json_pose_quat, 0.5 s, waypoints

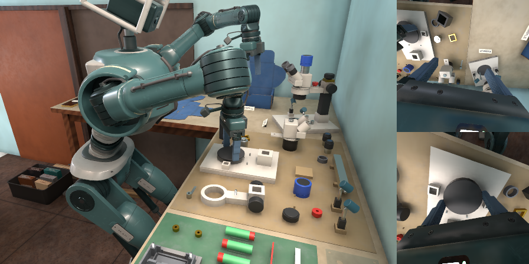R 347 -55 48, 0 0 -100, -30 95 0, 86. L 424 185 242, 13 -5 -99, 38 92 0, 110. Base. Camera 325 -852 472, -9 91 -41, 100 10 -1
{"right": {"position": [0.347, -0.055, 0.048], "rotation": [0.001, -0.150, 0.989, 0.000], "gripper": 0.086}, "left": {"position": [0.424, 0.185, 0.242], "rotation": [0.069, 0.196, 0.978, -0.014], "gripper": 0.110}, "base": [0.000, 0.000, 0.000]}

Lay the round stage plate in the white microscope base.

{"right": {"position": [0.347, -0.055, 0.042], "rotation": [0.002, -0.150, 0.989, 0.000], "gripper": 0.083}, "left": {"rotation": [0.068, 0.195, 0.978, -0.017]}, "base": [-0.001, 0.000, 0.001]}
